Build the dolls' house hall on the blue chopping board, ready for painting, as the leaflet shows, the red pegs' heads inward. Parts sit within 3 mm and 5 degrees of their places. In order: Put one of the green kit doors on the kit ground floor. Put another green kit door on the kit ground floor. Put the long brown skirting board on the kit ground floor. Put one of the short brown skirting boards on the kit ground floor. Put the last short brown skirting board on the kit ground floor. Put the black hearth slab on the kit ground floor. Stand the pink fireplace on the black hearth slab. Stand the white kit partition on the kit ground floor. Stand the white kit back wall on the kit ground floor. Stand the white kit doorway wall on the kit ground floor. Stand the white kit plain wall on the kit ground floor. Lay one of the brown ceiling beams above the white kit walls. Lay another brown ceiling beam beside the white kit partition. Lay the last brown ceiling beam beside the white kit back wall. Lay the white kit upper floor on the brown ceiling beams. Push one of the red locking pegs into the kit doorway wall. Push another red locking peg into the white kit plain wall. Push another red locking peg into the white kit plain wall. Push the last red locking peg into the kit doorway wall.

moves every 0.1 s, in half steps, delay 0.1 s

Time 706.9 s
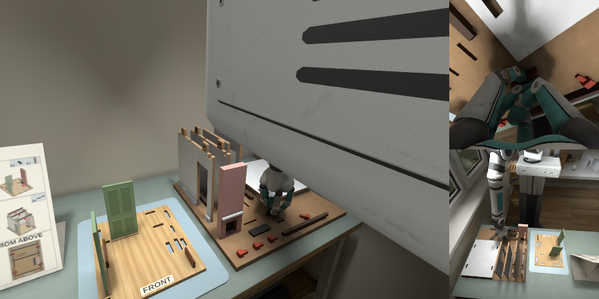C521 R542610401500600499553499415004t500492644i480507592m506509647r494509647l514504619e546451368

hold
hold
R500484498t500513491m494489493r506489493
R500466498
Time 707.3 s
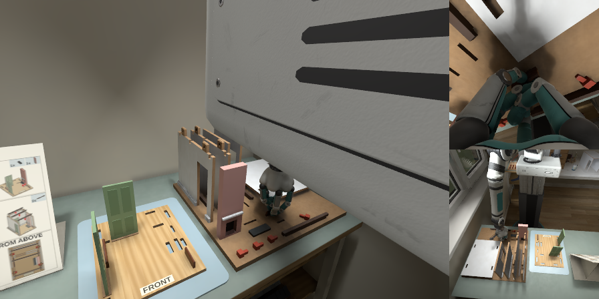C521 R542610401500600499553499415004t500494644i480507592m506510647r494510647l514504619e546451368

R500442500
R500422498
R500398498500496500500
R496380497500492500500
